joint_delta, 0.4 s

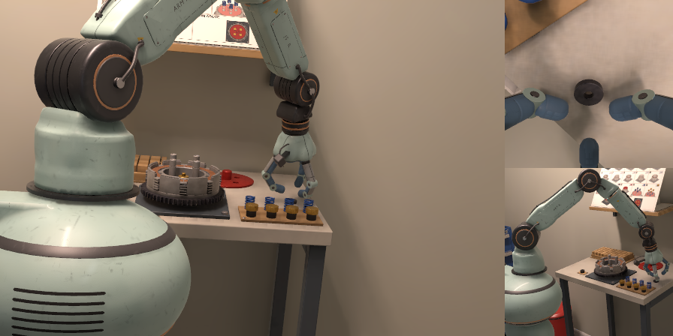R joints 43 45 93 14 27 -85, 433 -406 23, 18 -11 -98, 85 52 10, 40, tips 0 -28 133, 24 14 132, -24 14 132. Torso joints 311. Base. Camera -1035 -135 431, 97 -11 -24, -9 -99 9

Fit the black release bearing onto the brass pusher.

R499519499509482491500t500499500i500500500m500500501 B500500500
